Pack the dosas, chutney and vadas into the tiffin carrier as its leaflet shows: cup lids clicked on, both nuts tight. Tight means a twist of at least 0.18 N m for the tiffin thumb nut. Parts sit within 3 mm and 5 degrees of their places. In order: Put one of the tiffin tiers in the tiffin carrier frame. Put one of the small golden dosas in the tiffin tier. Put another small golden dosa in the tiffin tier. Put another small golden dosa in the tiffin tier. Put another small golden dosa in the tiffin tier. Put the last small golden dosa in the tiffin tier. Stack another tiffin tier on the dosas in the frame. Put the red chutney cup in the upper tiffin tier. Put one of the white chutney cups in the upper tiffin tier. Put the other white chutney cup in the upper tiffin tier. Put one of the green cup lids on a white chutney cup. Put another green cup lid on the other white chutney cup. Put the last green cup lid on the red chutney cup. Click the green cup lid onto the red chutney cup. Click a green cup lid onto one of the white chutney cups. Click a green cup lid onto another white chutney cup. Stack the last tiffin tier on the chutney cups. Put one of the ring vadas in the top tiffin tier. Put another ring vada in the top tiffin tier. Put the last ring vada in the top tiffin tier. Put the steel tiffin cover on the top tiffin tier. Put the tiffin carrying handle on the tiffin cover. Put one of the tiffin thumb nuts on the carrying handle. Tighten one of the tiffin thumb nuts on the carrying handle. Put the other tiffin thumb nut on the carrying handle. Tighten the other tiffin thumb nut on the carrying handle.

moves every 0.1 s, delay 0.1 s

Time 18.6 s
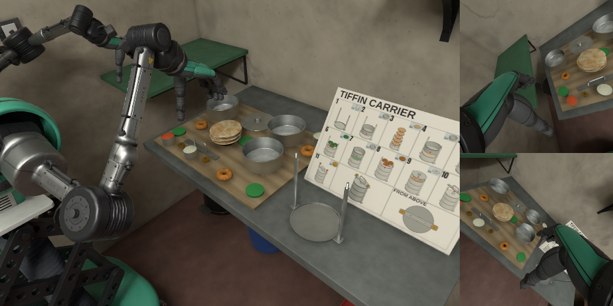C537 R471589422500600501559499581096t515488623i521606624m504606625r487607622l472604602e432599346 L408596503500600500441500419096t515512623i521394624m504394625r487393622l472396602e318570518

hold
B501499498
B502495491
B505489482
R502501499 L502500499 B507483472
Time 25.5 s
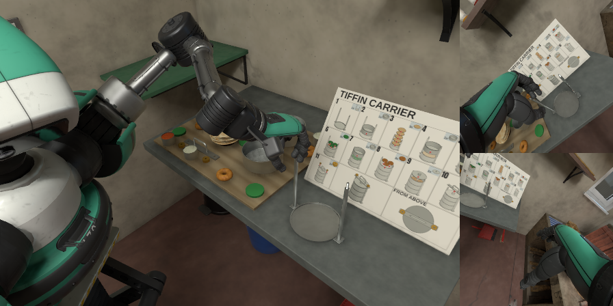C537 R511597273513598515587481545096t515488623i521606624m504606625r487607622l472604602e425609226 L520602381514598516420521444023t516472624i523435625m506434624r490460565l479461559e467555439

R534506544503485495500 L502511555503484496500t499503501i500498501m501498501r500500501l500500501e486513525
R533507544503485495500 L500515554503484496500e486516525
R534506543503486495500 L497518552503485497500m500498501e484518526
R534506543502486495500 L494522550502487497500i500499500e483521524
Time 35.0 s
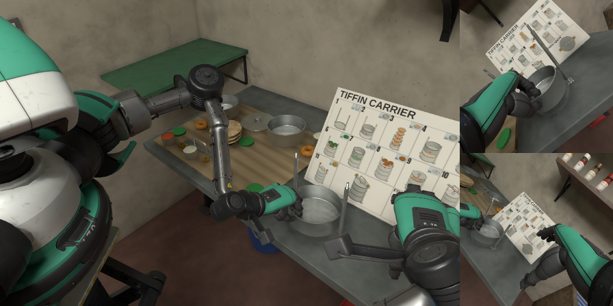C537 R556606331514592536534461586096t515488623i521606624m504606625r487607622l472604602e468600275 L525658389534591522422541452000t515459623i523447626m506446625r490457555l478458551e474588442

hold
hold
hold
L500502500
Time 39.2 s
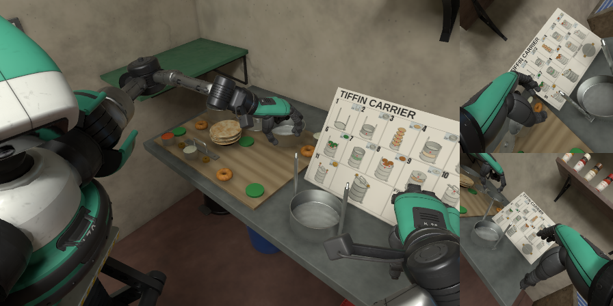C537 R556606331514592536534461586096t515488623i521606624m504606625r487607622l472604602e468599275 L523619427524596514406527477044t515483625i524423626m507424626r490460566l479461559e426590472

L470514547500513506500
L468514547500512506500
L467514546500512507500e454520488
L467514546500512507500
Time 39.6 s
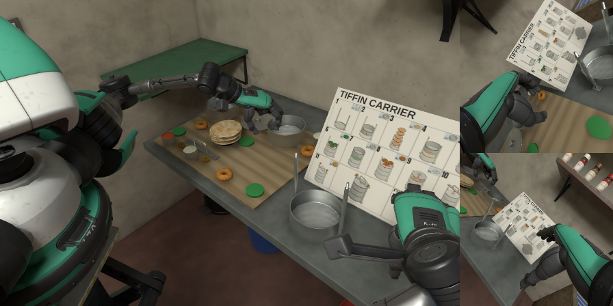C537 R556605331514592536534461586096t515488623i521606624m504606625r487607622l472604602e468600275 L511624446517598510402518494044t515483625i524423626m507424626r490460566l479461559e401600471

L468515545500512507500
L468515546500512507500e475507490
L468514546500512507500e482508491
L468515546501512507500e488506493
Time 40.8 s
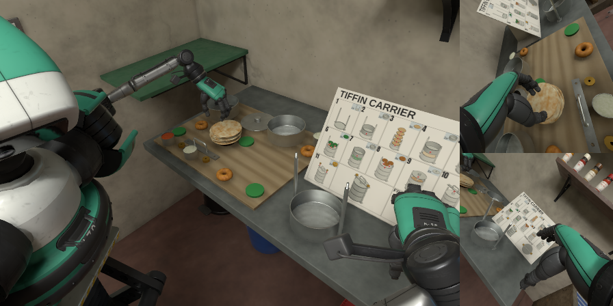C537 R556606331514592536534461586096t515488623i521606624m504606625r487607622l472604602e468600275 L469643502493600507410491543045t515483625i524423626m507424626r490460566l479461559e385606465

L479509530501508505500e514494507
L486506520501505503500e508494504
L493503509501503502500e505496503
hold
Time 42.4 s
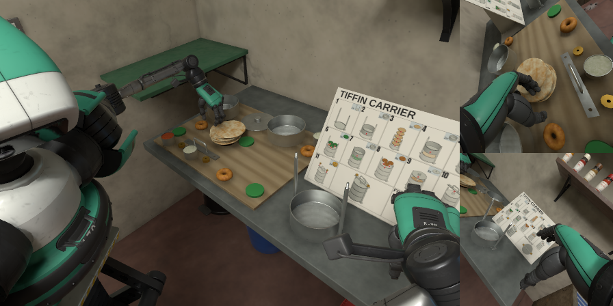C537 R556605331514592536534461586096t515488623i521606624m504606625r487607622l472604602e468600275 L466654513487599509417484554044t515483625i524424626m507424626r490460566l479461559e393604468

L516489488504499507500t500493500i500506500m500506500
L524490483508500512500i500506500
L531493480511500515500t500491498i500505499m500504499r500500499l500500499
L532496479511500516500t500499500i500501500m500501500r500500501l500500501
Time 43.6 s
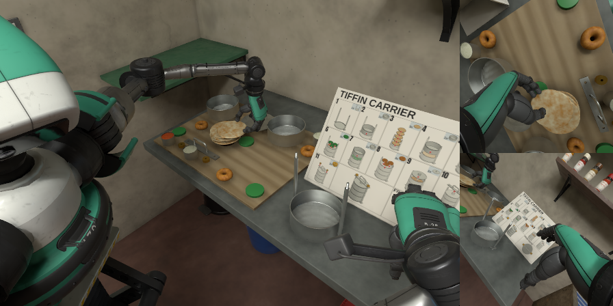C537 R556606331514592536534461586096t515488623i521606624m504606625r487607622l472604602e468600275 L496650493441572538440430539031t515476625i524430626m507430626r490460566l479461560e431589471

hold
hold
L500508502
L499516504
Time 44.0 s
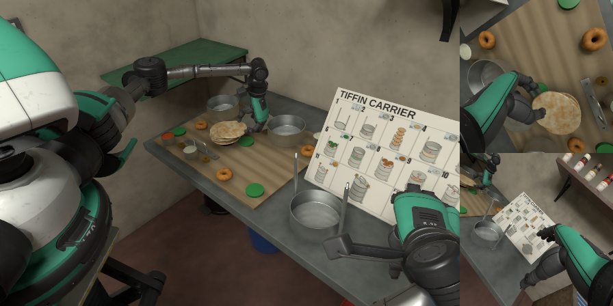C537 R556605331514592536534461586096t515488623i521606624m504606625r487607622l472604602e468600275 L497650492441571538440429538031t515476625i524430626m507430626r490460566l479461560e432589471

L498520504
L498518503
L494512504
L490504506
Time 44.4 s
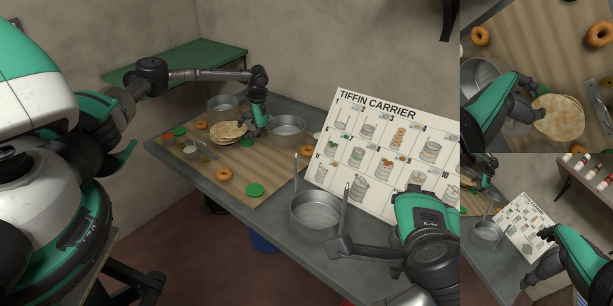C537 R556605331514592536534461586096t515488623i521606624m504606625r487607622l472604602e468600275 L497657493441571538440429538031t515476625i524430626m507430626r490460566l479461560e433589471

L491495506500500500500
L493489504
L495487503
L496488503
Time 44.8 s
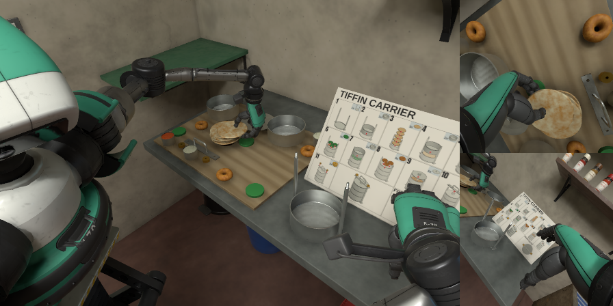C537 R556605331514592536534461586096t515488623i521606624m504606625r487607622l472604602e468600275 L493657496441571538440429538031t515476625i524430626m507430626r490460566l479461560e430589472

L497493502
hold
hold
Lt500496500i500504500m500503500
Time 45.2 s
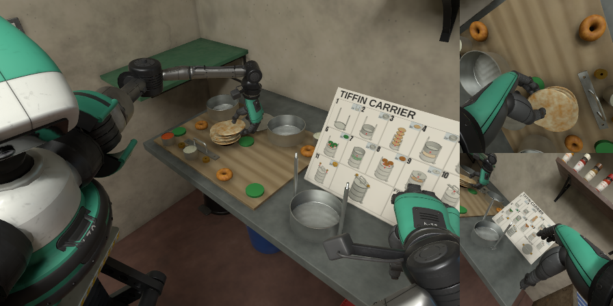C537 R556605331514592536534461586096t515488623i521606624m504606625r487607622l472604602e468600275 L492653496441571538440429538031t515476625i524430626m507430626r490460566l479461560e428589472

Lt500494500i500506500m500506500
Lt500494500i500507500
Lt500495500i500507500m500506500
Lt500495500i500507500m500506500
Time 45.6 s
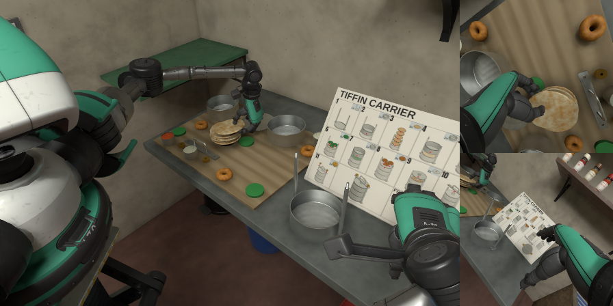C537 R556605331514592536534461586096t515488623i521606624m504606625r487607622l472604602e468600275 L492654496441571538440429538019t515470625i524436626m507436626r490460566l479461560e428589472

Lt500495500i500507500m500506500
Lt500495499i500507499m500506499
Lt500495499i500508499m500506499
Lt500499500i500502500m500503500
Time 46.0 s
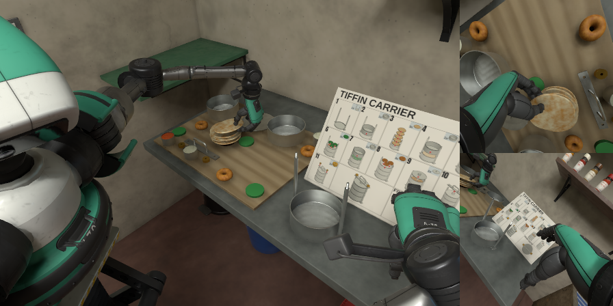C537 R556605331514592536534461586096t515488623i521606624m504606625r487607622l472604602e468600275 L492654496441571538441429538008t515466625i524443626m507443625r490460566l479461560e428589472

Lt500494498i499503499m500501499l500500499
Lt501489496i498504498m499502498r500500497l501500497
Lt501486495i498506497m499504497
L500498500t501488496r500500497l501499497
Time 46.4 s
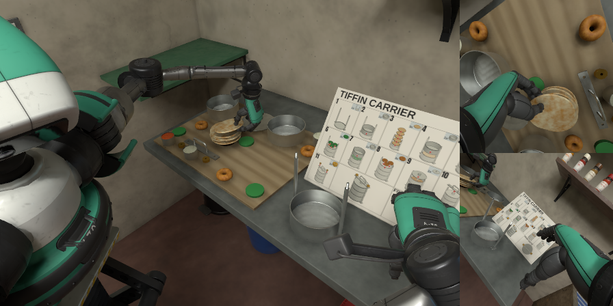C537 R556605331514592536534461586096t515488623i521606624m504606625r487607622l472604602e468600275 L492654496441571538441429538006t515464624i524445626m506443625r490460564l479461558e428589472

L498491501i499506498r500500497l501500497
L496483503l501500498
L492477505m500504499r500500497l500500498
L489475506
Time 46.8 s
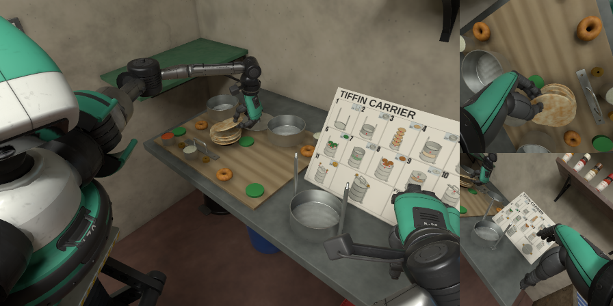C537 R556606331514592536534461586096t515488623i521606624m504606625r487607622l472604602e468600275 L491649497441571539440429538003t515463624i524446625m506444624r490460561l479461555e427589472

L489478507r500499497l500500498
L491483506e493504501
L494490504r500499498l500499498
hold
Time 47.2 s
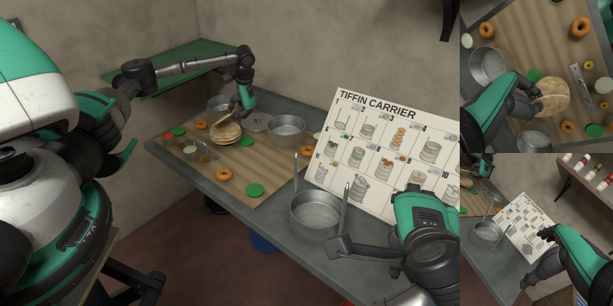C537 R556606331514592536533461586096t515488623i521606624m504606625r487607622l472604602e468600275 L487641500441571538440430538003t515463624i524446625m506445625r490459558l479460553e423590473

hold
Lr500499499l500499499
L500499499
L501492498500499500500
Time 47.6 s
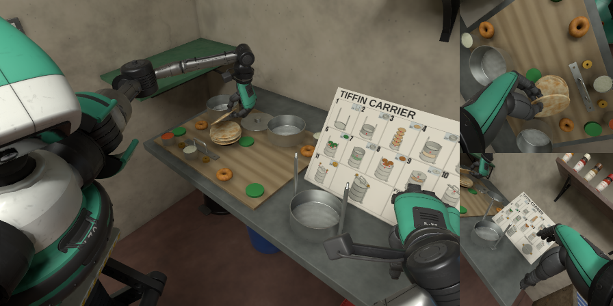C537 R556605331514592536534461586096t515488623i521606624m504606625r487607622l472604602e468600275 L487641500441571538440429538003t515463624i524446625m506445625r490459557l478459551e423590473

L504485495500497500500r499499499
L510481486500490500500
L516482478500484500500
L520483473500481500500
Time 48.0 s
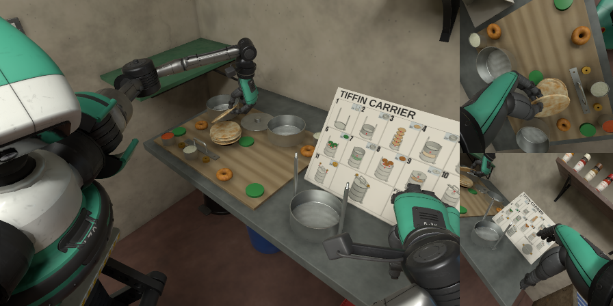C537 R556605331514592536534461586096t515488623i521606624m504606625r487607622l472604602e468600275 L489635496438571533437430533003t515463624i524446625m506445625r490458556l478459551e424590472

L520483473500481501500
L520483473500481500500e519491495
L519484473500481500500e518491495
L519483473500480500500e517491494
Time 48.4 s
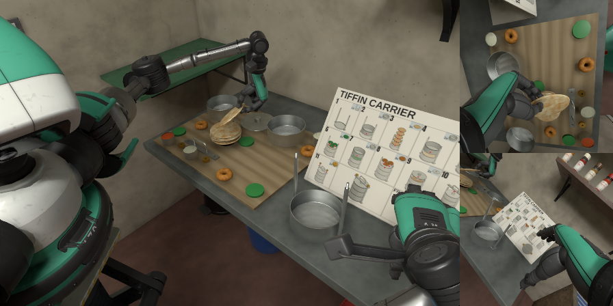C537 R556605331514592536534461586096t515488623i521606624m504606625r487607622l472604602e468600275 L497628484431571515431430515003t515463624i524446625m506445625r490458556l478459551e432587471

L519484474500480500500e518493495
L520483474500481500500e517492495
L519484473500481500500e516493494
L518484473500481500500e515493494
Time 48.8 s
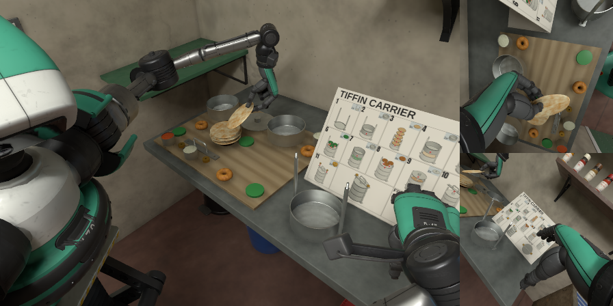C537 R556606331514592536534461586096t515488623i521606624m504606625r487607622l472604602e468599275 L505622473429571495429429495003t515463624i524446625m506445625r490458556l478459551e440584469

L518484473500480500500e515493494
L518483473500481500500e516492492
L518483473500481500500e516492492
L518483473500481500500e514492491
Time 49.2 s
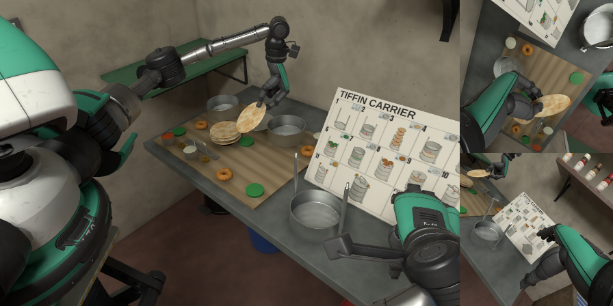C537 R556605331514592536534461586096t515488623i521606624m504606625r487607622l472604602e468599275 L513615461433571476433429476003t515463624i524446625m506445625r490458556l478459551e446581466

L518484473500480500500e513492490
L518484473500480500500e513493491
L519484471500481500500e515492489
L521484465500482500500e517490487
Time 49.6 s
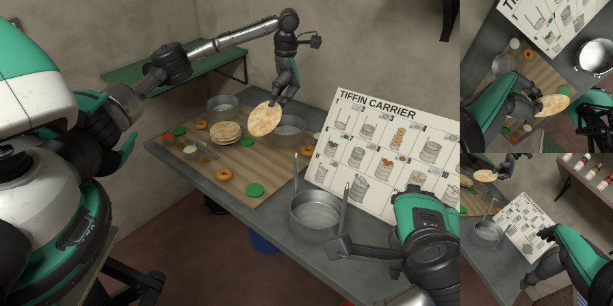C537 R556606331514592536534461586096t515488623i521606624m504606625r487607622l472604602e468599275 L521608449443571459443429459003t515463624i524446625m506445625r490458556l478459551e452578462

L524486459500484500500
L526491455500489500500
L527496452500495500500
L528499451
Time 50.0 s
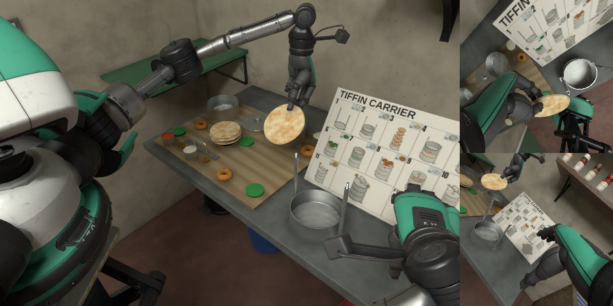C537 R556605331514592536534461586096t515488623i521606624m504606625r487607622l472604602e468599275 L532604432451571449452429448003t515463624i524446625m506445625r490458556l478459551e460574455

L528499450
L527501451
L525505454e524495465
L518523466
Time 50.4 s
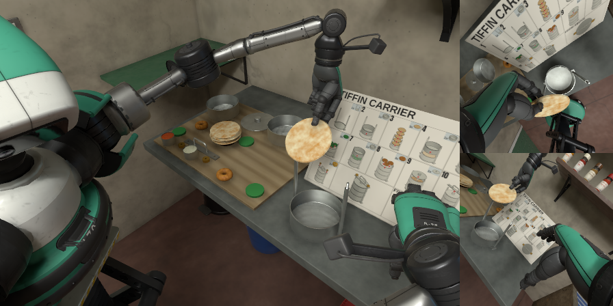C537 R556606331514592536534461586096t515488623i521606624m504606625r487607622l472604602e468599275 L543604412451570449452429449003t515463624i524446625m506445625r490458556l478459551e472572442

L510540481
L504553494
L501555500
L499553502e497518509
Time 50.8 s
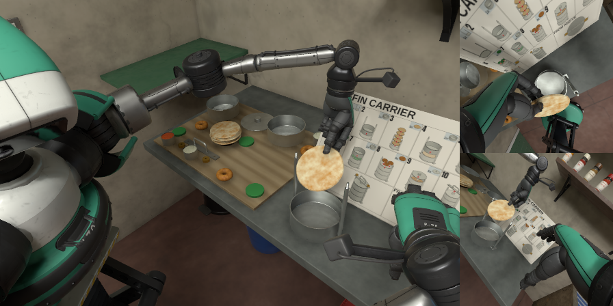C537 R556606331514592536534461586096t515488623i521606624m504606625r487607622l472604602e468599275 L548621404451570449452429449003t515463624i524446625m506445625r490458556l478459551e476576437

L499548501
L499536500
L500524500
L500511500
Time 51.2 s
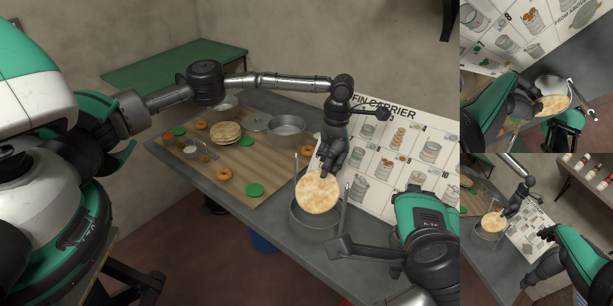C537 R556606331514592536534461586096t515488623i521606624m504606625r487607622l472604602e468599275 L547639405451570448452429449003t515463624i524446625m506445625r490458556l478459551e476583439

hold
hold
hold
L497500496505500495500
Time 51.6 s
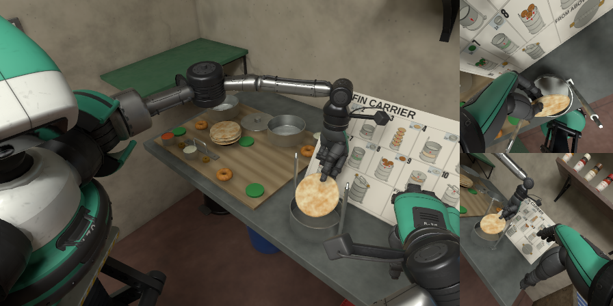C537 R556605331514592536534461586096t515488623i521606624m504606625r487607622l472604602e468599275 L547641405452571448452429448003t515463624i524446625m506445625r490458556l478459551e476585439

L495503492509500491500
L495512493508500492500
L497522496504500496500
L499525499
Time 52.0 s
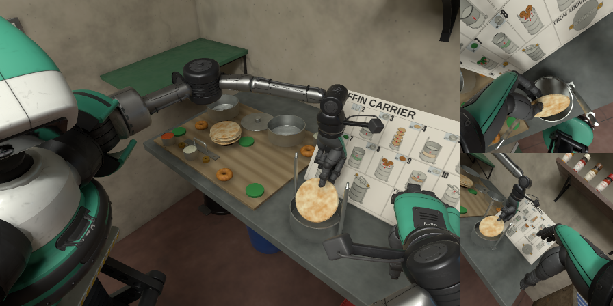C537 R556605331514592536534461586096t515488623i521606624m504606625r487607622l472604602e468599275 L546644403459579456446439442003t515463624i524446625m506445625r490458556l478459551e474584442

L500521500
L501515502
L501511502t501493498i499504499
Lt500498500i500501500m500501500
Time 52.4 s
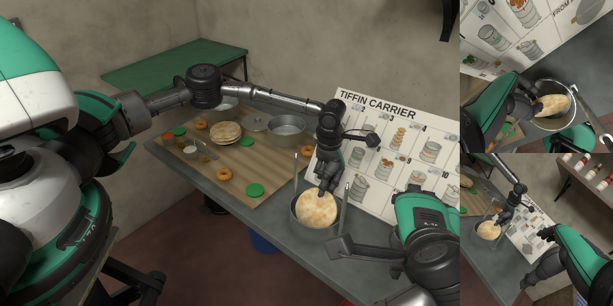C537 R556606331514592536534461586096t515488623i521606624m504606625r487607622l472604602e468599275 L547652403459580456446440442003t515463624i524446625m506445625r490458556l478459551e474587442

Lt500501500i500499500m500499500
Lt500501500i500498500m500498500
Lt500501500i500498500m500498500
Lt500502500i500497500m500497500
Lt500505500i500494500m500495500r500501501l500501501
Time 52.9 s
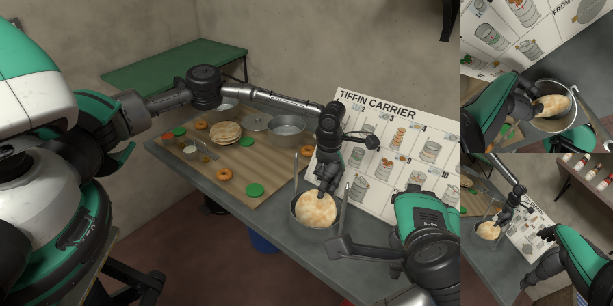C537 R556605331514592536534461586096t515488623i521606624m504606625r487607622l472604602e468599275 L547653403459580456446440442007t515465624i524444625m506443625r490458556l478459551e474588442

Lt500504500i500493500m500495500r500503503l501502503
L500500500r500501506l501502505
Lr500501505
L500500501
